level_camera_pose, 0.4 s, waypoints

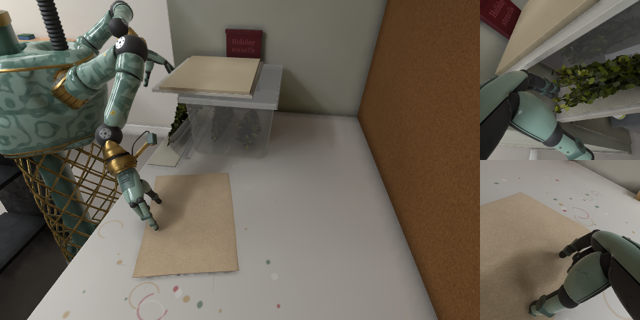R -190 469 470, 42 91 7, 15 0 -99, 48, tips 14 -2 105, 14 81 106, 5 37 62. L -272 334 961, 0 100 0, -92 0 -39, 81, tips 13 10 103, 18 -89 104, 3 -89 105. Camera 482, 0 57 83, 100 -1 0
R453617367542591507515500401048t500500500i500500500m500500500 L432584490500600500408500461081t500500500i500500500m500500500

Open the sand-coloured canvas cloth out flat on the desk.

R453617367542591506514500401029t500514501i499486501m500500497
